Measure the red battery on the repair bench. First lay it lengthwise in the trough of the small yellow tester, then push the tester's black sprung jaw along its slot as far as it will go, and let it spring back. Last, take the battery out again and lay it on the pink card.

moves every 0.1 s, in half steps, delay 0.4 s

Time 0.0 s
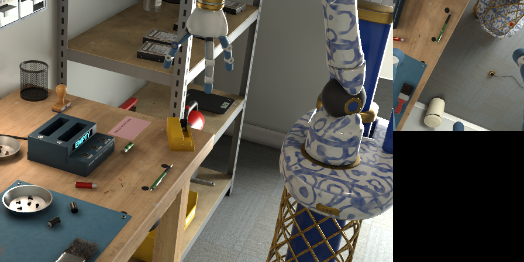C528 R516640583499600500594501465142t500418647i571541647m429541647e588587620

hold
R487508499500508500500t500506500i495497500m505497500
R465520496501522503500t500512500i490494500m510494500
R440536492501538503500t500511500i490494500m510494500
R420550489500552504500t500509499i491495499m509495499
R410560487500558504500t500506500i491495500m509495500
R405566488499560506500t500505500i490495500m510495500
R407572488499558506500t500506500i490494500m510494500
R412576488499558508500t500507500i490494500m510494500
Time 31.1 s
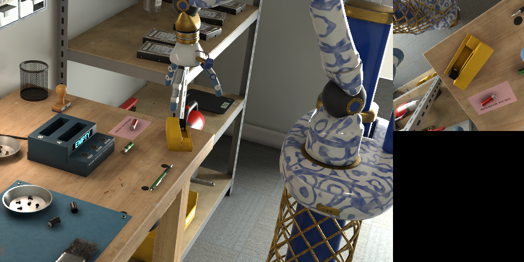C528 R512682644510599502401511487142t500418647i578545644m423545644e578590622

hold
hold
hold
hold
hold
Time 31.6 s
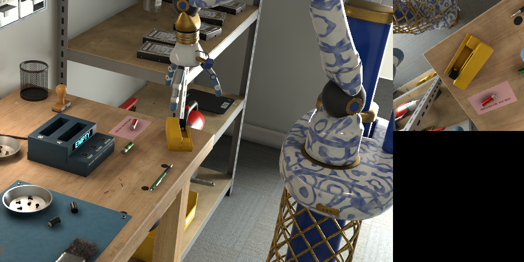C528 R512682644510599502401511487142t500418647i578545644m423545644e578590622

hold
hold
hold
hold
hold
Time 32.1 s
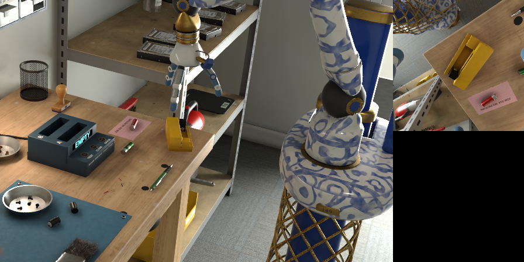C528 R512682644510599502401511487142t500418647i578545644m423545644e578590622

done
